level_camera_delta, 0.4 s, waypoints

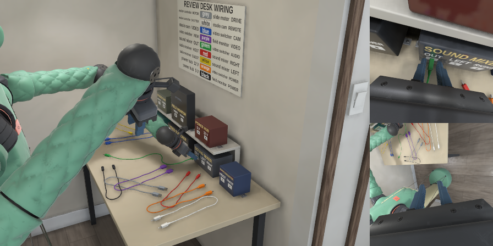R -128 344 811, -15 85 50, 51 50 -70, 30. L 32 838 1567, 63 70 32, 45 1 -89, 25. Base. Camera 890, -1 39 92, 100 1 0

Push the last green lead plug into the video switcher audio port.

R498499500 L405428477497552511500 B500500500
